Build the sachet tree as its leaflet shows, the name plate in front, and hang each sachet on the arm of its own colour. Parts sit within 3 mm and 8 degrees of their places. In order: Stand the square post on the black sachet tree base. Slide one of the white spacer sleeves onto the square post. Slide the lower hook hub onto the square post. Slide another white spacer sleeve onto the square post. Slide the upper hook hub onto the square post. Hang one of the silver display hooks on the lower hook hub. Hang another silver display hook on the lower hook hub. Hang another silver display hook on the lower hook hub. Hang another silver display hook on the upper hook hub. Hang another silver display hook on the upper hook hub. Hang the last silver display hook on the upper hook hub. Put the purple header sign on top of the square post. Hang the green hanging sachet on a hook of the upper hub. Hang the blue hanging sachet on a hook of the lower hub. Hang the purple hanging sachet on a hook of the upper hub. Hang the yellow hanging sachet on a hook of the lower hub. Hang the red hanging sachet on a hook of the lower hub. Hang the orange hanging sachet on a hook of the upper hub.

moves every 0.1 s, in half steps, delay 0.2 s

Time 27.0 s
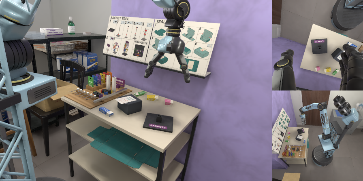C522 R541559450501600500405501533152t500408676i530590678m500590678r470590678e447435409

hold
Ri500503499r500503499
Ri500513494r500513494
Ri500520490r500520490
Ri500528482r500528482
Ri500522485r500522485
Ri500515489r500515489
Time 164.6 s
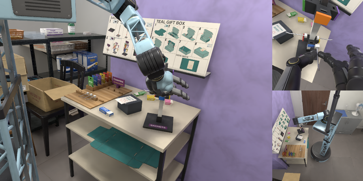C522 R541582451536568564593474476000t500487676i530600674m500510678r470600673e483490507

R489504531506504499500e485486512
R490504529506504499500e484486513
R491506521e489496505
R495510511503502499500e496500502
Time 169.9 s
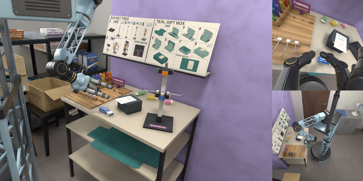C522 R443610505556564553580475446013t500481676i530624657m500517678r470624657e437472526

R397528583499506502500
R401534573499506502500
R413538558501506503500
R441532538502504501500
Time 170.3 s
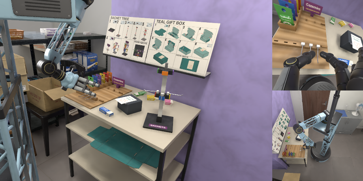C522 R422616522559564550577474441013t500481676i530624657m500517678r470624657e426471528

R468522519502502501500
R488510507
hold
hold
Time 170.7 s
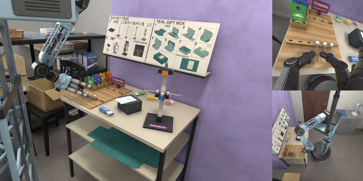C522 R411621529561564548575475439013t500481676i530624657m500517678r470624657e418477527

hold
hold
R502502501
R505504503
R512512511
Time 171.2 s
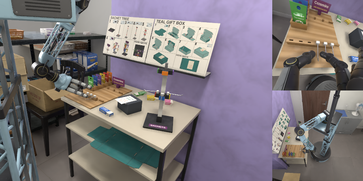C522 R411622529560564548575475439013t500481676i530624657m500517678r470624657e418477527

R519516515497500501500
R521518516
R519516515
R515516510
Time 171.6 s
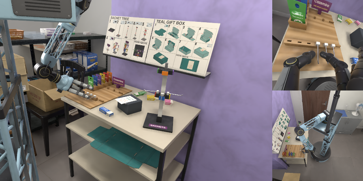C522 R414624532560564547575475439013t500481676i530624657m500517678r470624657e420478527

R512514508
R508508506
R505504503
hold
